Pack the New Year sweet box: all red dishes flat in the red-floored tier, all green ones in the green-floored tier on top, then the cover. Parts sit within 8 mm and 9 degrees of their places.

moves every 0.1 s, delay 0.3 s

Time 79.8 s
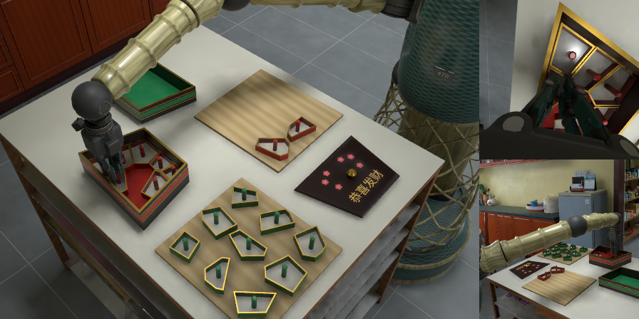C548 R420743462500600500571500571011e497670552

hold
R501500500500500500510
R501499500500500500507
hold
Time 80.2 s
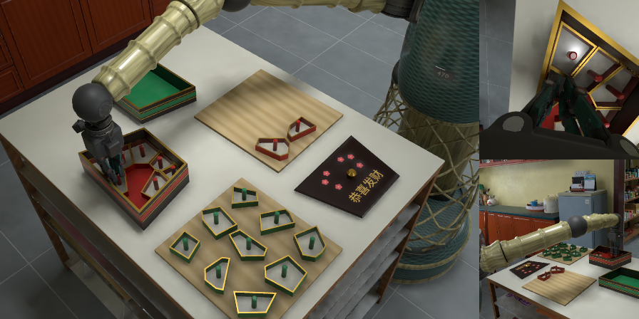C548 R420744462500600500571500571011e497670552

hold
hold
R501492500
R503482500500500500510
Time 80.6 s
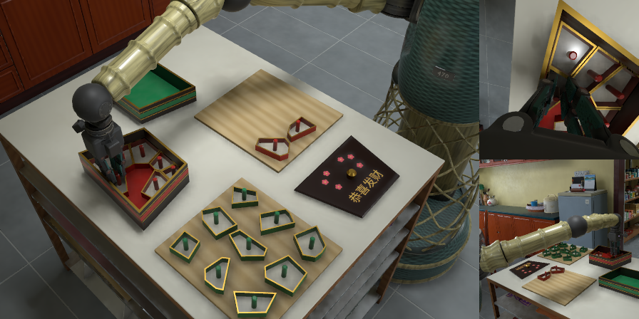C548 R420744462500600500571500571018e497670552

R515475504
R531473510e497475537
R543479516e495476547
R550488516
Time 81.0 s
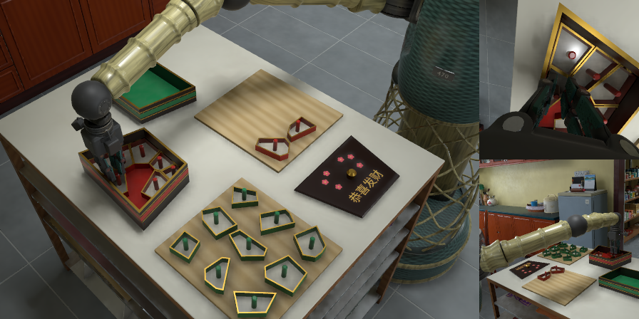C548 R421740462500600500571500571027e497665555

R552495515
R553498516e500485539
R553499519e500490539
R552499519500499499500e500493534
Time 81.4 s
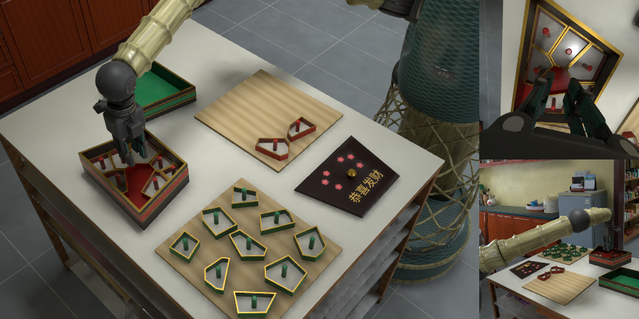C548 R440733468499600500571501571028e496655575

R552499517e501494530
R553500516e501496526
R553500517e502496525
R552500518e502497523
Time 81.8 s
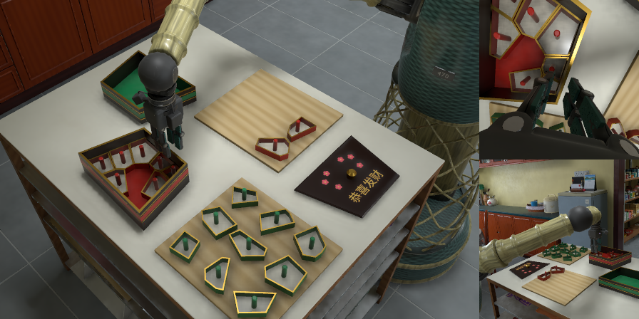C548 R459733475499600499570501571028e496652587

R552499517e502498521
R553499516e502498519
R553500516e503497516
R553501517e503498514
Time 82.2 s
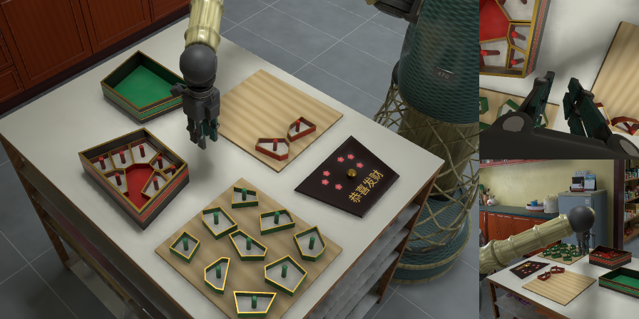C548 R484733483499600499570501572028e497650601

R551503517501499499500e502499512
R549506516e501500508
R541511513e500501504
R532516510e499502501
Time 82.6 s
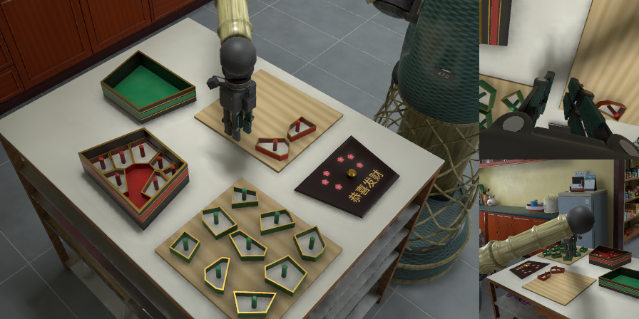C548 R504733489500600499570501572028e498649606

R521517507e498504500
R511515503
R504509501
R501503500500500500500
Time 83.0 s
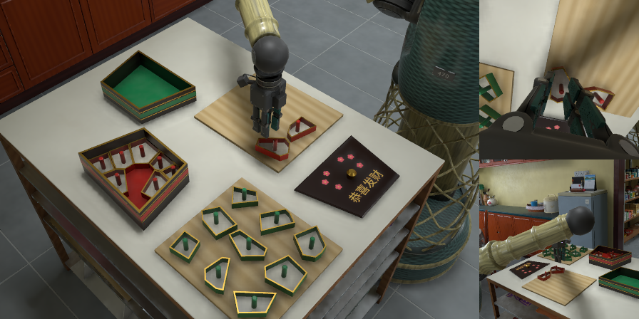C548 R522738495500600500569500572028e498649609

hold
hold
R501506498
R501513498
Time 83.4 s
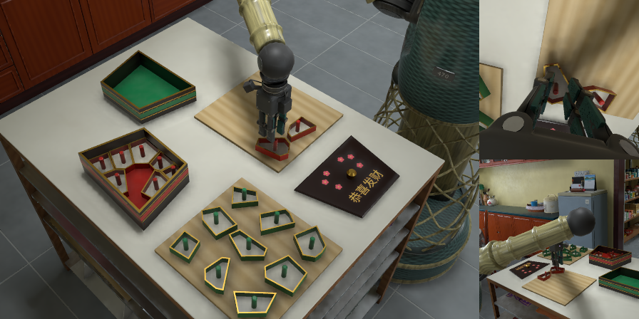C548 R524742496500600500569500572028e498650608

R500515498
R500512500
R501506500
hold
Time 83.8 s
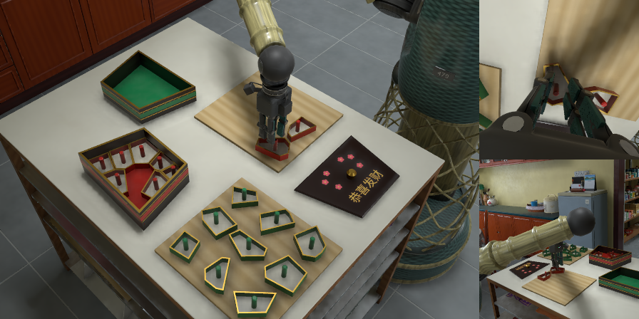C548 R524745495500600500569500572028e497651606

hold
R500500500500500500472
R500500500
hold
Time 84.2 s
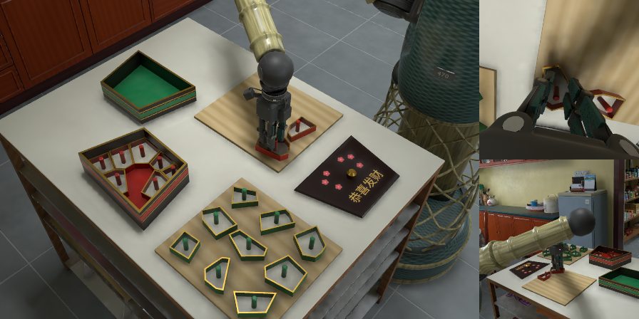C548 R524747495500600500569500572028e497651605

hold
hold
hold
R501488500e501499504
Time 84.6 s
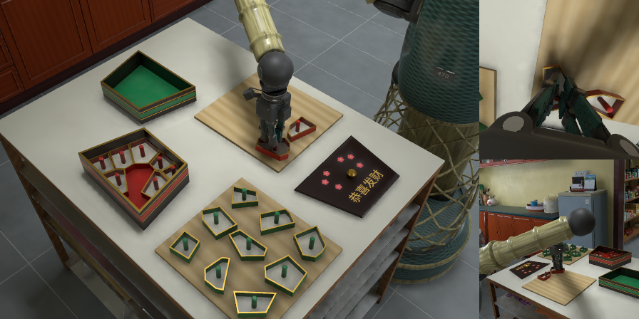C548 R524748495500600500569500572011e497651605

R499475499e502496507
R491462496500498500500e504491508
R480456491500495500500e505489505
R466463485500486500500e503493499
R455475481501477500500e499499491
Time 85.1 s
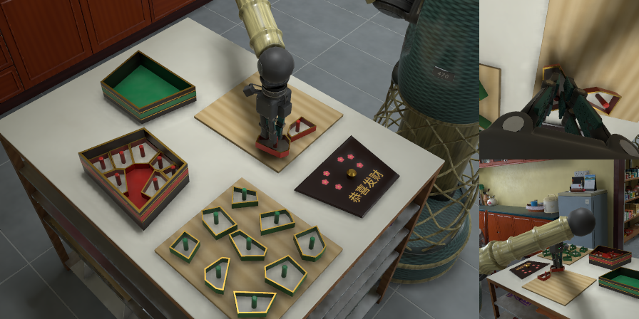C548 R523741495500600500569500572011e498649608

R450487479500470500500
R450496479500467500500
R450499480500466501500
R450500479499466501500e495509480
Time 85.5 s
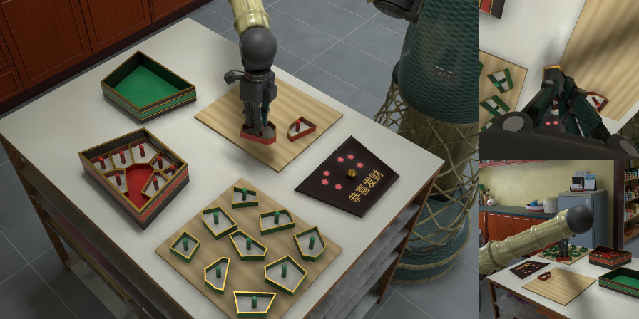C548 R507726488501600500549499587011e498648605

R450501479499466501500e495510479
R450501479499466501500e496509475
R451500479500466501500e497508473
R451500479500466501500e497509471
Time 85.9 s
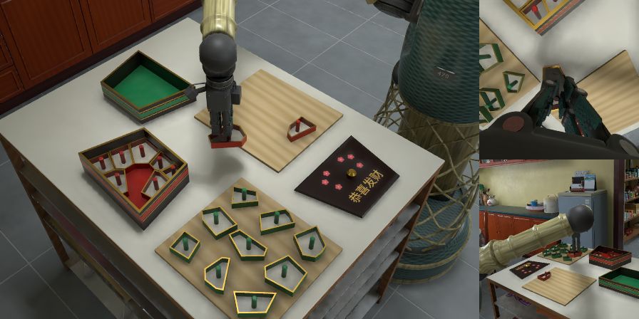C548 R485726480501600500500500600011e496651596

R451501479499466501500e498509469
R450502479499466501500e499510467
R451502479499468501500e499513464
R453502479500472501500e501513462
